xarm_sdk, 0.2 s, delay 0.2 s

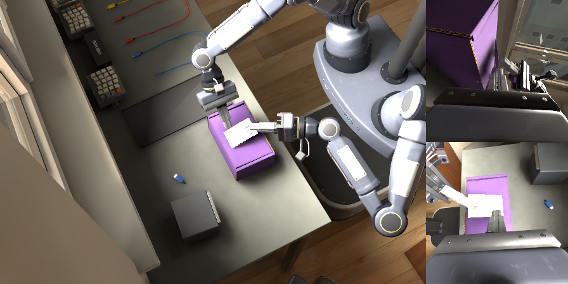R 564 -53 124, 1 64 -76, 100 -2 0, 0. L 496 -11 111, 83 -54 -14, 16 -1 99, 0. Base. Camera 855 556 1431, -16 -40 -90, -89 45 -4
right.set_servo_cartesian([564.2, -53.0, 123.5, 180.0, -40.1, 89.0])
right.set_gripper_position(0)
left.set_servo_cartesian([495.8, -11.4, 110.6, 97.8, 4.7, 57.4])
left.set_gripper_position(3)
base.move(0.0, 0.0, 0.0)

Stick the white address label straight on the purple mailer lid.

right.set_servo_cartesian([566.5, -25.2, 98.1, 180.1, -40.1, 88.4])
right.set_gripper_position(2)
left.set_servo_cartesian([495.9, -11.3, 101.2, 97.9, 4.7, 57.0])
left.set_gripper_position(18)
